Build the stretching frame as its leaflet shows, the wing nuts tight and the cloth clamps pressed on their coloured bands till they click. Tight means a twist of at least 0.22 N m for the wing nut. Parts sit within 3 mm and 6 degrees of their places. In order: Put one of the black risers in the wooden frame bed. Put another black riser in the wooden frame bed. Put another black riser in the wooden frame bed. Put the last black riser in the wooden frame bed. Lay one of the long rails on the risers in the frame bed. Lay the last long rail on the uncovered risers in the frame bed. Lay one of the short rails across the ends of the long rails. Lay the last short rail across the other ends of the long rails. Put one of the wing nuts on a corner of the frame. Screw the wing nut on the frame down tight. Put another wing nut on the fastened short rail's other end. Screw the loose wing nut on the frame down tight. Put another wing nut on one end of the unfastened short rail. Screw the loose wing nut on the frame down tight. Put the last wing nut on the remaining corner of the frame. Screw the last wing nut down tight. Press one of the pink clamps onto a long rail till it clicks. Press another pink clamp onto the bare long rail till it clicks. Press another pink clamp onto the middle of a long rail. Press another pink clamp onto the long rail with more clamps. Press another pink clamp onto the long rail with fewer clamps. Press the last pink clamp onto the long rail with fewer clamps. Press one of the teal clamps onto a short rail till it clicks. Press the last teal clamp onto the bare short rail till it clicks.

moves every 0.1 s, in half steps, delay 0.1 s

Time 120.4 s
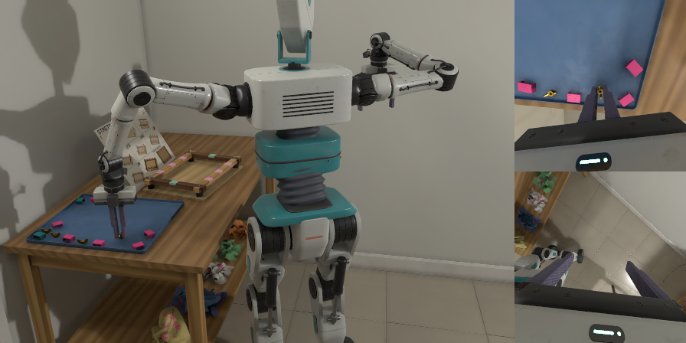C521 R616631760500600500597500525128e661589706 L380698634499600500600501502014e414568608

L538462568500510500500e506476506
L549478587499512498500
L553488594499512498500
L554490596502512499500
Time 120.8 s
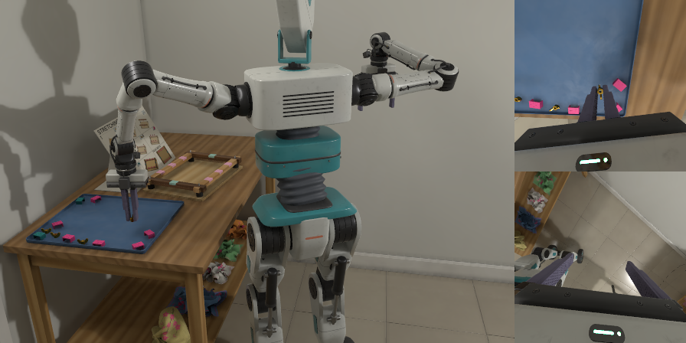C521 R616631760500600500597500525128e661589706 L389691651500600499600500493014e412564611

L554488596502512499500
L555488594502512499500
L553488594500512500500
L554488596500512500500
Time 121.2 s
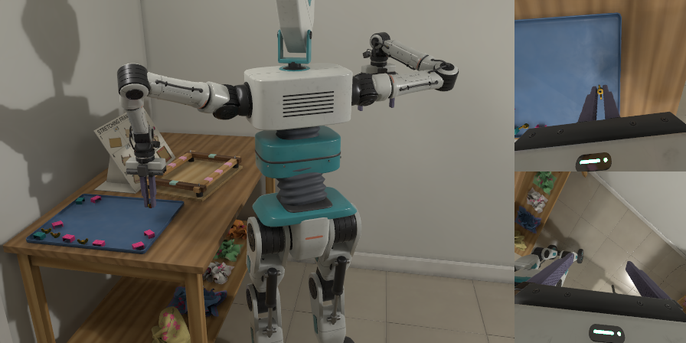C521 R616631760500600500597500525128e661589706 L401689672499600500599501484014e406569618

L554488596500512500500
L553488594502512499500
L553488594501512497500
L553488594500512500500
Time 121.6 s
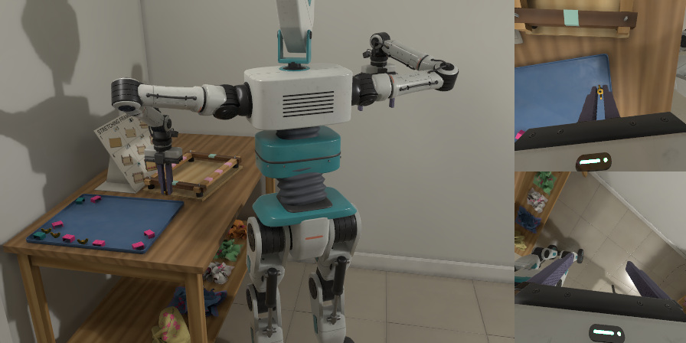C521 R616631760500600500597500525128e661589706 L413686692500600500597500475014e398582628

L553488594500512500500
L553488594500512500500
L554490596502514499500
L552492597502514499500e499574601
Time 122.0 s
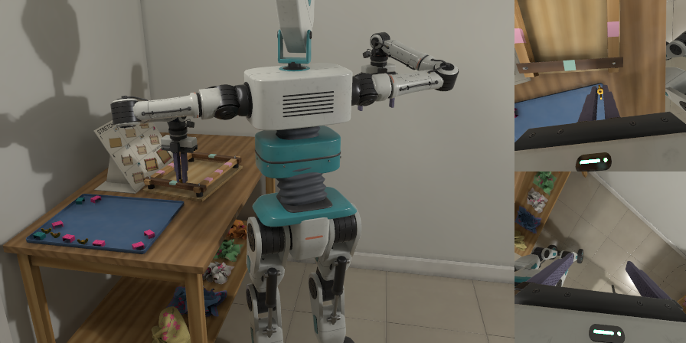C521 R616631760500600500597500525128e661589706 L424683713500600500594500466014e393601646

L554494596500512500500e507564607
L553496594500512500500
L553496594500512500500
L554496596503512501500
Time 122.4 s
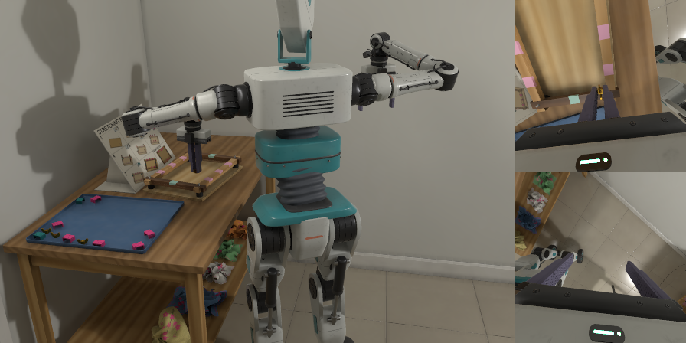C521 R616631760500600500597500525128e661589705 L436682734500600499590500457014e397614670

L556496596503512501500
L553496594502512499500
L553494594502512499500
L554494596503514501500
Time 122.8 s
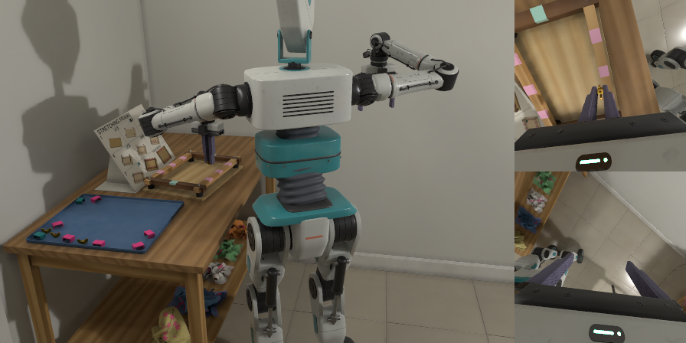C521 R616631760500600500597500525128e661589706 L448681755500600499586500449014e407620692

L554496596503514501500
L553496594502512499500
L554494596502512499500
L551494595503512501500
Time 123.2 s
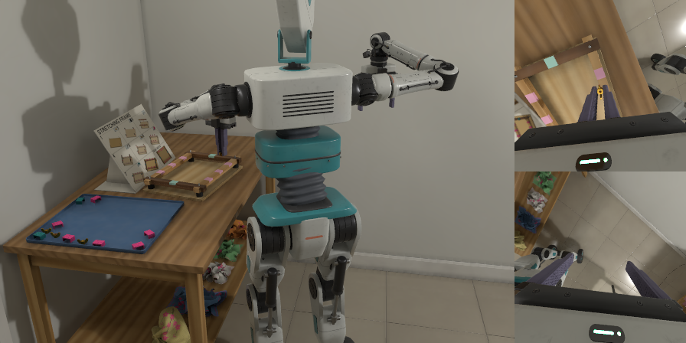C521 R616631760500600500597500525128e661589706 L459680776500600499581499441014e423619711

L549496589503512501500
L545498582504510499500
L534498567504508499500
L523498547503506501500
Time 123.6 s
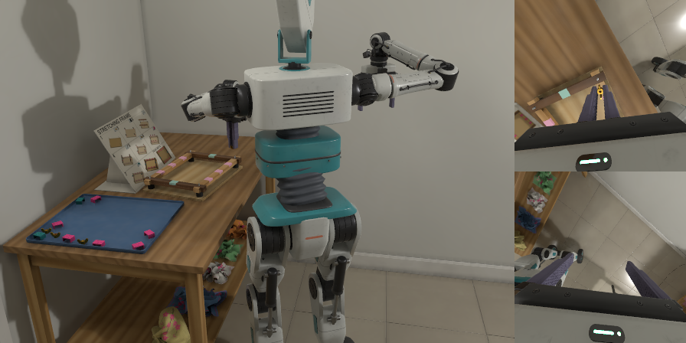C521 R616631760500600500597500525128e661589706 L469679793500600499576499435014e441614724

L512498525
hold
L498500501502500499500
hold
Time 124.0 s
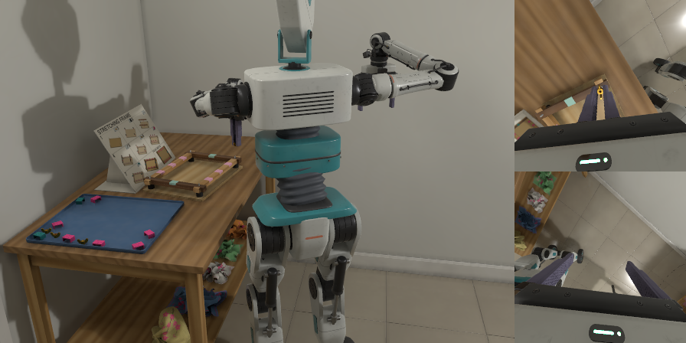C521 R616631760500600500597500525128e661589705 L471679796499600500575501434014e444613726

hold
hold
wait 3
L501502502
hold
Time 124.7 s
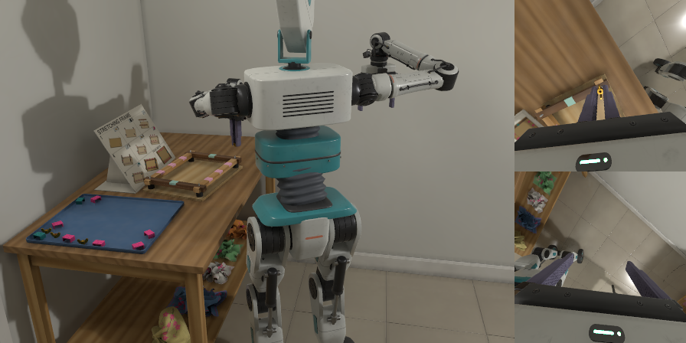C521 R616631760500600500597500525128e661589705 L471679796500600500575501434014e444613726

hold
hold
L494516494
L489534487
L489544487
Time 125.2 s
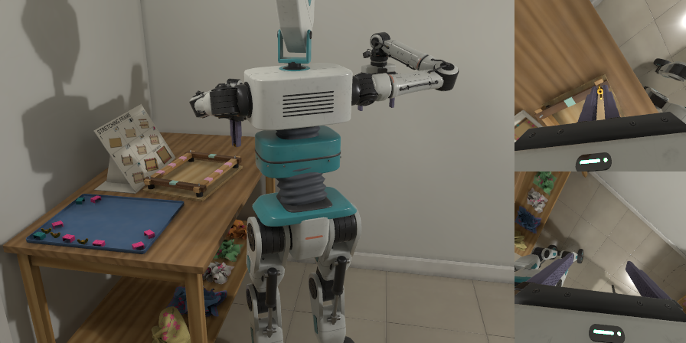C521 R616631760500600500597500525128e661589705 L470682795499600500575501434014e443616724

L493544492e494514494
L497536497
L500524500500508500500
L503512501500544500500
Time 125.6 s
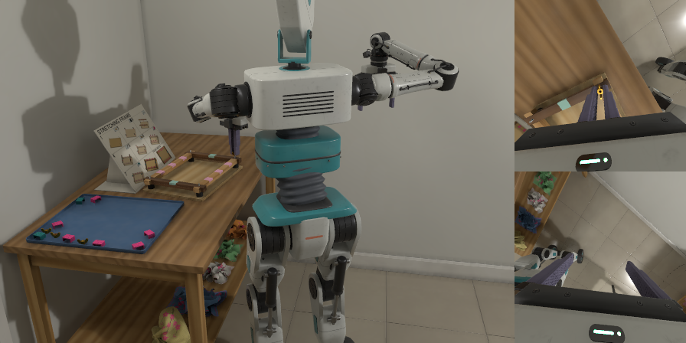C521 R616631760500600500597500525128e661588705 L469690794500600500574500433014e443618723

L501510502500584500500
L499502503500602500500
L499500503500606500500
L499500503500606500500
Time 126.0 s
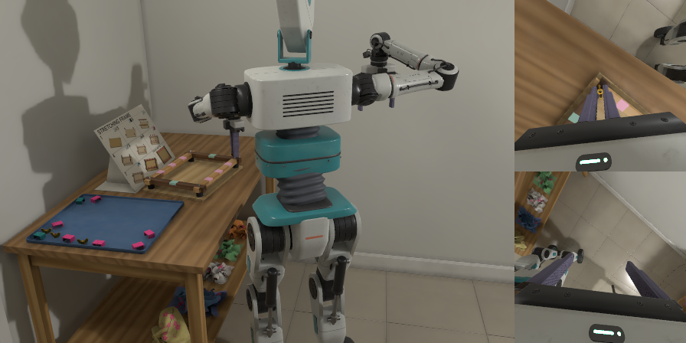C521 R616631760500600500597500525128e661588705 L469691793500600500523500403014e443617724

L499500504500606500500
L499500504500608500500e499490503
L499500504502600499500
L499500504502562499500
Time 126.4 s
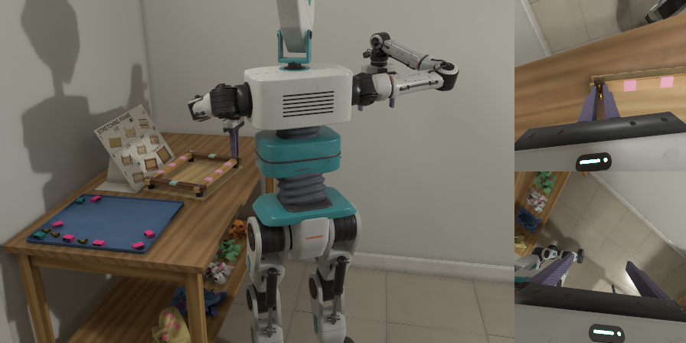C521 R616631760500600500597500525128e661589706 L469691793500600500446499416014e442616724

hold
L500500506502504499500
hold
hold
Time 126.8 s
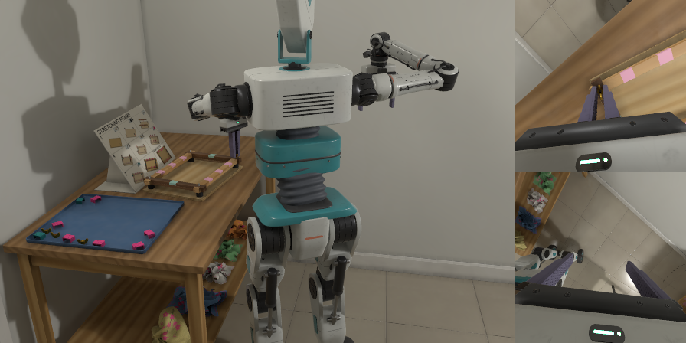C521 R616631760500600500597500525128e661589706 L469691793500600500432500427014e442616724

L500500506502500499523
hold
hold
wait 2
L501500502
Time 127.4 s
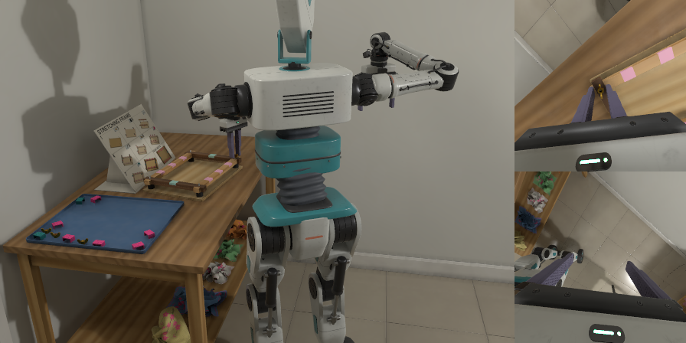C521 R616631760500600500597500525128e661589706 L469691794500600500432500427037e442616724

L503498497500498500500
L510500480500492500500
L516500465500484500500
L510500459500480500500
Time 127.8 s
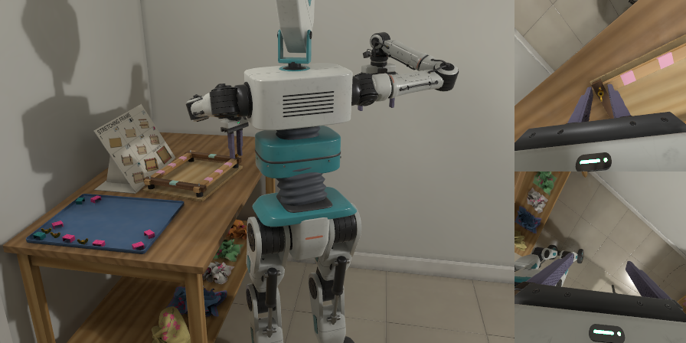C521 R616631760500600500597500525128e661589706 L471691790500600500436500423037e439617722

L498500461500480500500e462502481
L485502465500480500500
L475500474498480501500
L469500489497480499500
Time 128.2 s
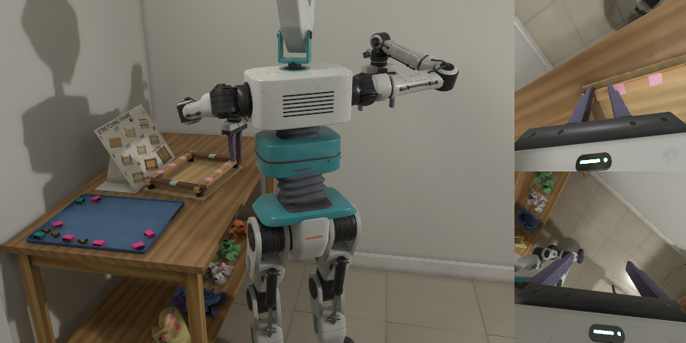C521 R616631760500600500597500525128e661589706 L469691783499600501449500414037e431618718

L466500505497480499500
L463500516498480501500
L462500520501480502500
L479500528500480500500
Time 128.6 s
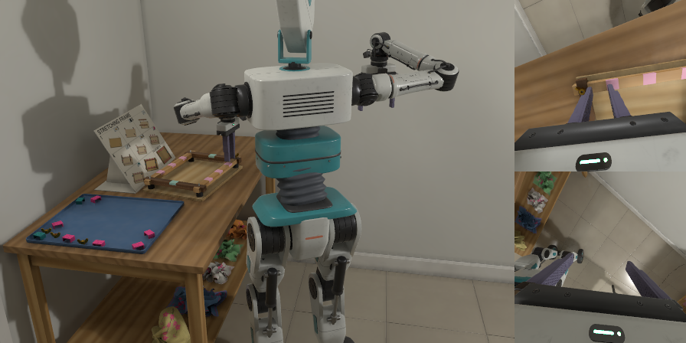C521 R616631760500600500597500525128e661589706 L461691785500600500462500408037e430618717

L498500534500480500500
L513498536501480502500
L523498533503480501500
L535500518502480499500
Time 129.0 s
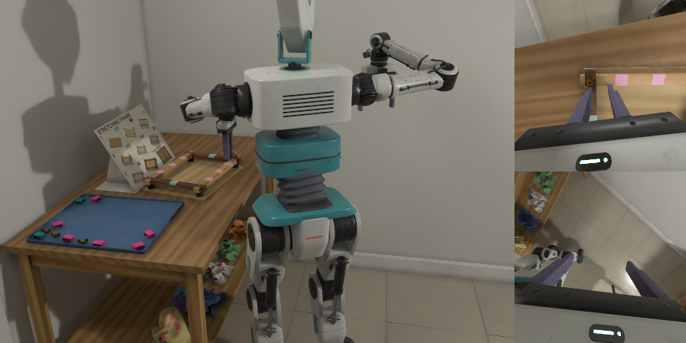C521 R616631760500600500597500525128e661589706 L463691792500600500476500403037e438617722

L545500503502482499500
L549500495502482499500
L549500491500482500500
L535500478500480500500
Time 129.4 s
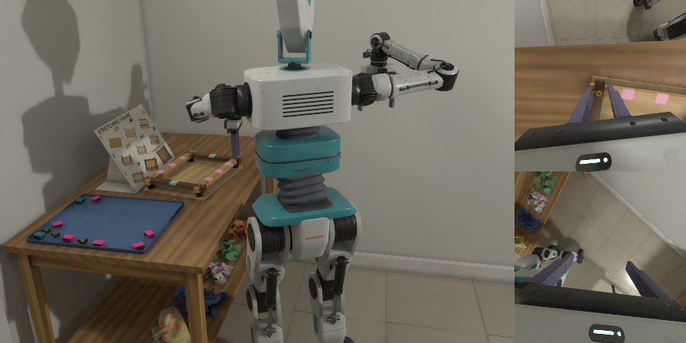C521 R616631760500600500597500525128e661589706 L473691792499600500491500400037e442618723

L521502466500480500500
L506502460499480498500
L494502462497482499500
L479500473498482501500
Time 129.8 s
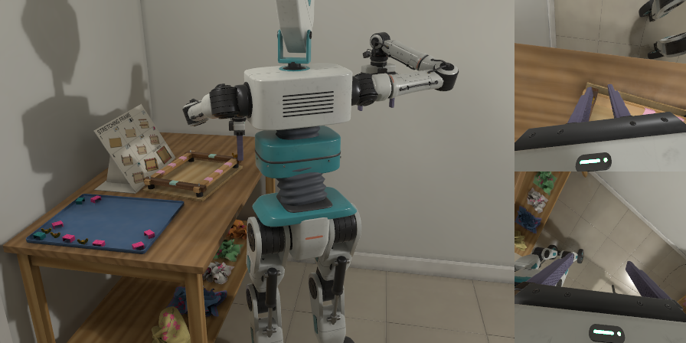C521 R616631760500600500597500525128e661589706 L475691784500600501506501400037e436621719

L469500487500480500500
L460500494500480500500e475494489
L459500496498480501500
L468498512500480500500
